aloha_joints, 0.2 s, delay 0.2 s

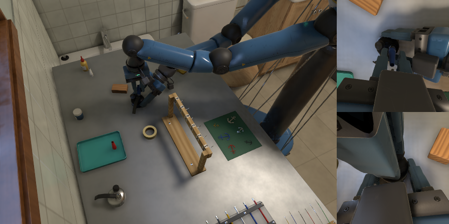R joints -34 44 50 1 -39 -1, 727 223 20, 67 47 -58, 57 -82 0, 59. L joints 0 59 48 1 -108 -72, 725 216 83, 0 -2 -100, -95 -31 1, 22. Torso joints 614. Base. Camera 602 886 831, 0 -59 -81, -100 -1 2
[0.009, 1.037, 0.843, 0.022, -1.879, -1.260, 0.24, -0.591, 0.775, 0.864, 0.024, -0.683, -0.024, 0.63, 0.614, 0.000, 0.000, 0.000]

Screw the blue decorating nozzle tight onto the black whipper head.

[-0.002, 1.038, 0.841, -0.006, -1.879, -0.473, 0.24, -0.591, 0.774, 0.864, 0.025, -0.681, -0.026, 0.52, 0.614, 0.000, 0.000, 0.000]
